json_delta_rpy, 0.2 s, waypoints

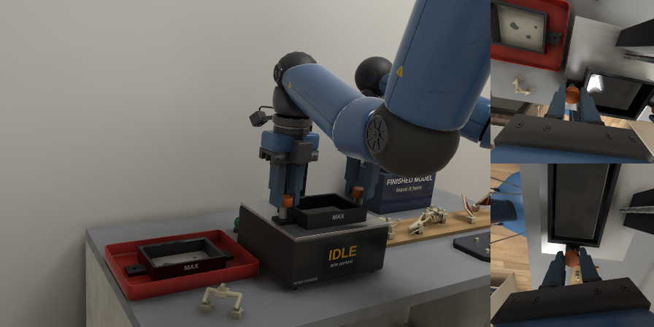R 452 -99 151, 0 0 -100, 99 14 0, 29. L 481 77 150, 1 0 -100, -14 -99 0, 26. Base. Camera -119 660 420, 75 -61 -24, -61 -79 7

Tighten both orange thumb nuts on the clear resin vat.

{"right": {"position": {"x": 0.7, "y": -1.8, "z": -0.4}, "rotation": {"roll": -0.1, "pitch": -0.3, "yaw": -0.6}, "grip": 0.40}, "left": {"position": {"x": -1.7, "y": -1.1, "z": 0.7}, "rotation": {"roll": 0.0, "pitch": 0.6, "yaw": -0.2}, "grip": 0.41}, "base": {"forward": -0.1, "left": 0.1, "turn_left": 0.0}}
